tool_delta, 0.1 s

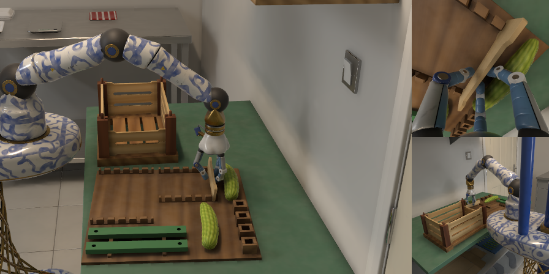R 44 909 1622, -1 100 0, 100 1 7, 25, tips 0 -21 146, 18 10 146, -18 10 146. Base. Camera 956, 1 43 90, 100 -2 0

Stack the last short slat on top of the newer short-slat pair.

R500500500500500500483t500508500i494497500m506497500 B500500500
